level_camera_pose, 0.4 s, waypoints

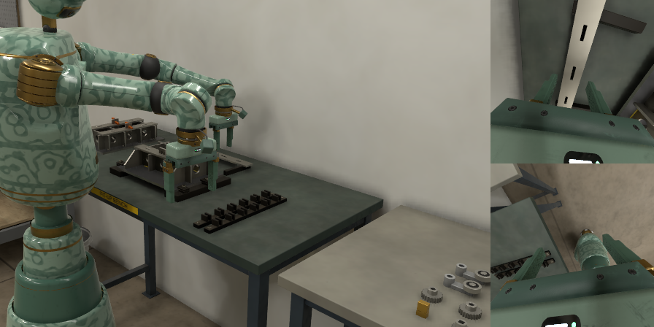R -111 461 1155, 0 100 0, -74 0 -67, 110. L -66 582 1938, 0 100 0, -68 1 -74, 56. Base. Camera 650, 1 32 95, 100 -3 0
R472615539500600500426500433110 L483646735500600500432501426056 B500500500

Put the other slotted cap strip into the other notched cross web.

L484658734
